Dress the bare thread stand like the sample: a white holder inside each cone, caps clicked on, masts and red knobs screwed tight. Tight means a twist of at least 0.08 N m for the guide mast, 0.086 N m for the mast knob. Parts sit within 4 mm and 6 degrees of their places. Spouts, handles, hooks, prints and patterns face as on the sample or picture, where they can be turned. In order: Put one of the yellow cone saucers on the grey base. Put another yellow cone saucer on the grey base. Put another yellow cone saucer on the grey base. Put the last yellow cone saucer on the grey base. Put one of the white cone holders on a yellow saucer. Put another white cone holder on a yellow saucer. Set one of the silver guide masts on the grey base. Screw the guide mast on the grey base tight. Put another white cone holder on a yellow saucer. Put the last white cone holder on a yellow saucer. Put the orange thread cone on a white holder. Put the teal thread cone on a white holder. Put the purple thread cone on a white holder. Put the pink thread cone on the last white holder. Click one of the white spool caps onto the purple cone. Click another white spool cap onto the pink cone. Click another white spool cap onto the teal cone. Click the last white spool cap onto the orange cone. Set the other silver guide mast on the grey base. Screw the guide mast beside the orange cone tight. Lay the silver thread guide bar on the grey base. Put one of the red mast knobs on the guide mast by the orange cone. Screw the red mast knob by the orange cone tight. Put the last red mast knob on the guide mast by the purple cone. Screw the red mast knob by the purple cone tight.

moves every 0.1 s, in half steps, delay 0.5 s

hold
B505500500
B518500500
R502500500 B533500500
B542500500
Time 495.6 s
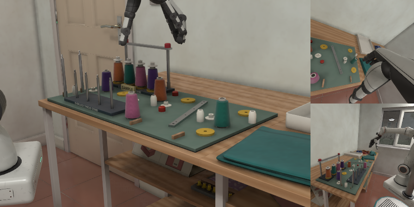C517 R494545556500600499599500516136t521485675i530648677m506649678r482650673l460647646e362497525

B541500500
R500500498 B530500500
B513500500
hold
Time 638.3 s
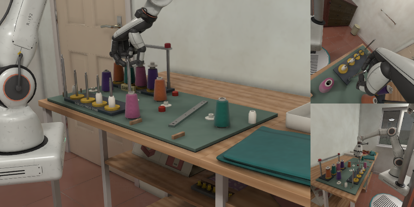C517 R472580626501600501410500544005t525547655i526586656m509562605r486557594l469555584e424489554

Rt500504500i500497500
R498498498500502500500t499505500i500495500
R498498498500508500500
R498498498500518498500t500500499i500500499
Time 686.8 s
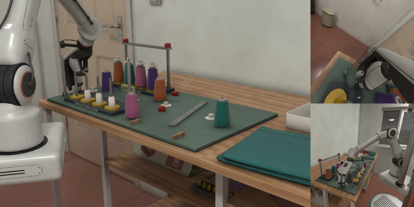C517 R410611686500600499443501582031t521541677i534592678m509593678r486557593l470556585e408494576

Rt500499500i499499500m500495500
R500496498t500503499i499497499m500499500
R502480498t501510497i499495498m500498498r500500498l500500498
R506462497t501514496i499494498m500497498r500500496l501500496
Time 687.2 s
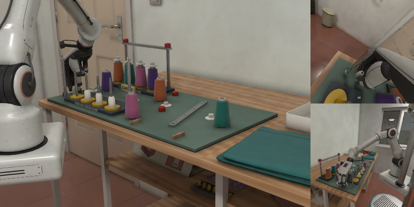C517 R410612686500600499443501582019t521546677i534585678m509586678r486557593l470556585e408494577

R525446492500506500500i499493498r500500496
R545444488500514500500t502511497r500500496l501501496
R566444484500520500500t503511497m499495498r500500496l501501496
R575448477500522500500t503513497i498492497r500500496
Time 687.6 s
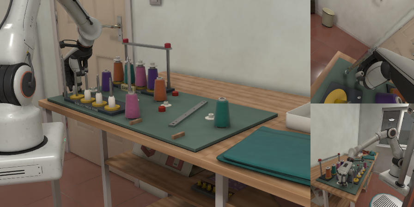C517 R410611686500600499443501582017t521545677i534583679m509584678r486557593l470556585e408494577

R567444468500526500500t503514496i498491497m499494497r499501496l500501497
R548442458498530500500r499501496l500500497
R525442450498532498500m500495498r500501496l500501497
R503444444498532498500r500501497l500501497
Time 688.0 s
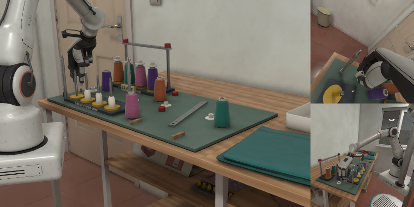C517 R417600685501600500449500586014t520548676i535582679m509584678r486557588l470557579e408491571

R478444440500532498500
R456448437500528498500r499502498l500501498
R441454442498524498500
R443464450498520500500
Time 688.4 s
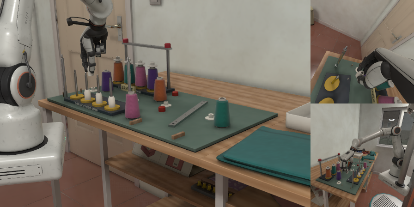C517 R430588677500600500468500595013t521548676i535582678m508582677r486558583l470557575e408487561

R459488466498512500500r500502499
R478510482498506500500
R491516493
hold
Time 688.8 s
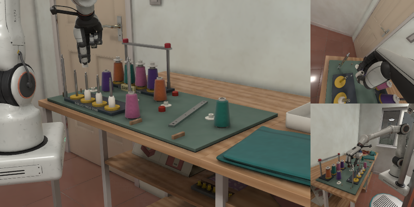C517 R424577665500600501490499599013t521548676i535582679m509583677r486559580l469559572e399482542

R498500498
R500500498
R500500498
hold
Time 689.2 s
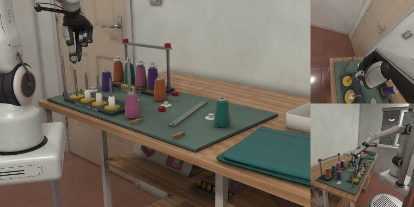C517 R417575659501600500499500600013t521548676i535582679m509583677r486561579l469559572e395481530

Rt503513496i497490496
hold
R500500498
R500508498
R498516498500500502500
R498524498
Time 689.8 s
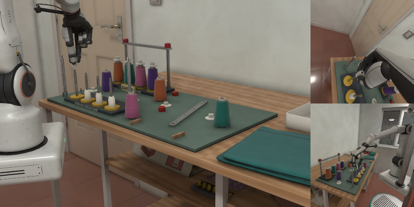C517 R416576659501600500498500600013t521548676i535582679m509583677r486561579l469559572e395481531

R500530498
R500544498
R500558498
R500566498
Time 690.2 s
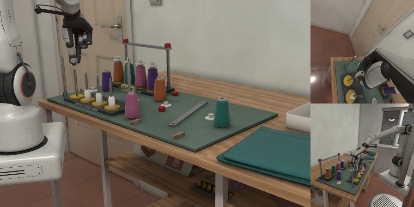C517 R416577659500600500498500600013t521548676i534582678m508582677r486561579l469559572e395481531

R500566498
R500564498
R500556498
R500542496
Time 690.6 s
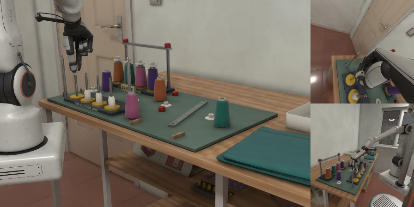C517 R416586659500600500498500600013t521548676i534582678m508582677r486561579l469559572e396481534

R500528496
R500514498
hold
hold
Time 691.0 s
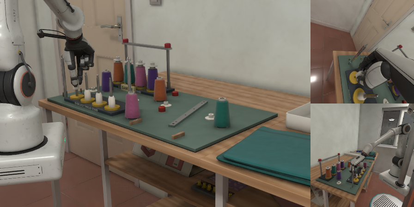C517 R416600659500600499498501600013t521548676i534582678m508582677r486561579l469559572e398481541

hold
Rt502507498i499495498m500498499
R500500498t500499500i500499500m500499500
Ri500501500m500501500
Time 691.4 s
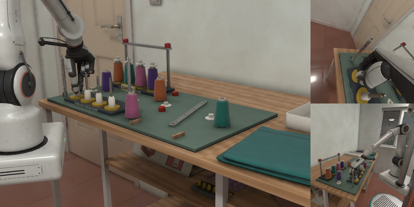C517 R416606659500600500498500600013t521548676i534582678m508582677r486561579l469559572e399482544

R500498498t500499500i500502500m500502500
R500496498t500499500i500502500m500503500
Rt500497500i500502500m500503500
Rt500492500i500511499m500510500r500498505l501498505
Rt501493500i499510499l500498504
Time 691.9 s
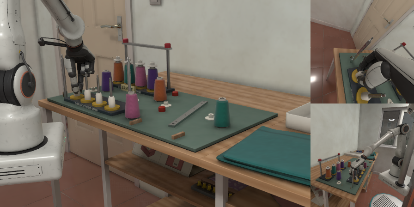C517 R416606659500600500498500600014t521547676i534583678m508582677r486561579l469559572e399482545

Ri499507500m500506501r500498510l501498508
R500496498m500502501r500498507l500499504
R500476498t500494500i500506500m500507500r500500505
R500452498t500489500i500511500m500511500r500500503l500500502
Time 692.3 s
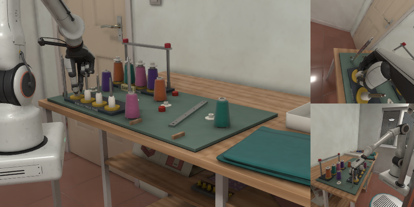C517 R416606659500600500498500600019t520545676i534585678m508586677r486561579l469559572e399482544

R500428498r500500503
R504414498i500505500l501500502
R524414496500508500500r500499502l501500502
R549426491498516500500l501500502
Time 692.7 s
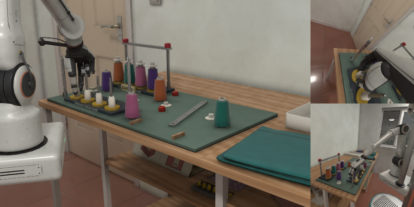C517 R416605659500600500498500600035t521538676i533595678m509594678r486558589l469556580e399482544

R578448487498522500500
R596472485498528500500l500499502
R604484484500532500500
R604488484500532498500
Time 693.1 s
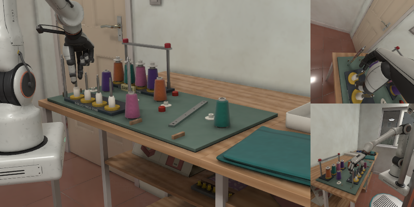C517 R416592659500600500498500600056t521528676i533606678m509605678r486558593l469556582e397481537

R604490484498532498500
R606496482498532498500
R606500482500532496500
R608500482500532496500
